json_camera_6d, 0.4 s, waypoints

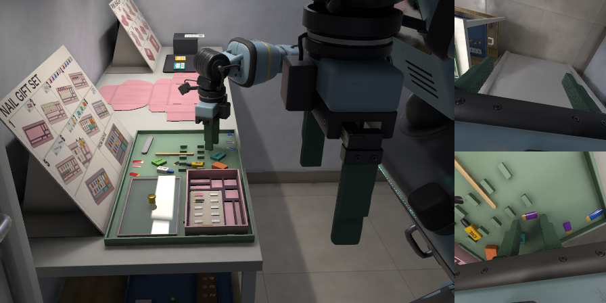R -40 -24 1141, -1 89 46, 32 -43 84, 31. L 88 31 384, -2 89 46, 5 46 -88, 110. Base. Camera 536, 2 -89 -46
{"right": {"position": [-0.040, -0.024, 1.141], "rotation": [-0.947, -0.158, 0.279, 0.321, -0.433, 0.842], "gripper": 0.031}, "left": {"position": [0.088, 0.031, 0.384], "rotation": [0.999, -0.008, 0.051, 0.049, 0.463, -0.885], "gripper": 0.110}, "base": [0.000, 0.000, 0.000]}

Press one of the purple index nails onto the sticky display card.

{"right": {"position": [-0.040, -0.015, 1.145], "rotation": [-0.947, -0.159, 0.280, 0.322, -0.433, 0.842], "gripper": 0.031}, "left": {"position": [0.088, 0.031, 0.384], "rotation": [0.999, -0.008, 0.051, 0.049, 0.463, -0.885], "gripper": 0.110}, "base": [0.000, 0.000, 0.000]}
